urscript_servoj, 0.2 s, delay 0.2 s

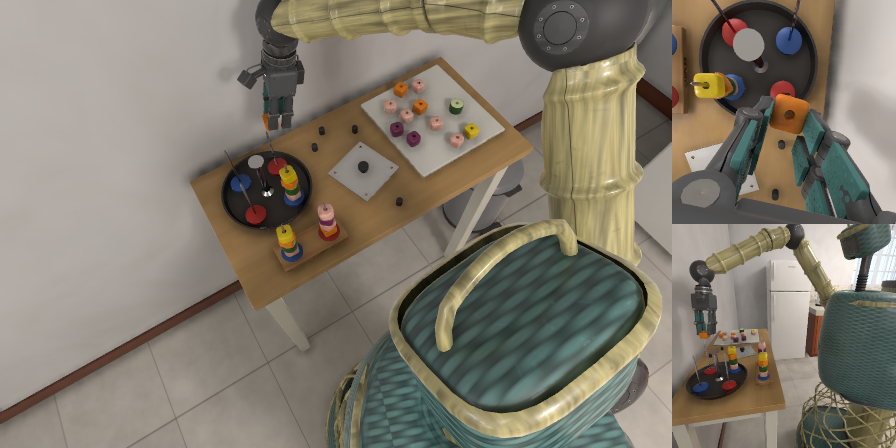R joints 147 -5 38 89 -6 -56 121, 693 198 197, -3 21 -98, 99 12 -1, 31. Torso joints 467. Base. Camera 50 148 905, 44 -3 -90, -19 -98 -6
servoj([2.5663, -0.0930, 0.6687, 1.5486, -0.1052, -0.9809, 2.1132])
rq_move(186)
set_torso([0.467])
set_base([0.000, 0.000, 0.0000])

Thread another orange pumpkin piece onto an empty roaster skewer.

servoj([2.5642, -0.1104, 0.6804, 1.5381, -0.0967, -0.9762, 2.1242])
rq_move(190)
set_base([0.000, 0.000, -0.0001])
